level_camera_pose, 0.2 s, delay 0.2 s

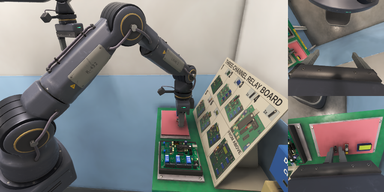R 142 430 621, 0 100 0, 11 0 99, 16. L -289 141 707, 0 100 0, -85 0 52, 110. Base. Camera 460, -2 43 90, 100 4 0
R535608405500600500511500599016 L428535427500600500415500552110 B500500500

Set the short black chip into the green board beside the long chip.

R535608405500600500511500599008
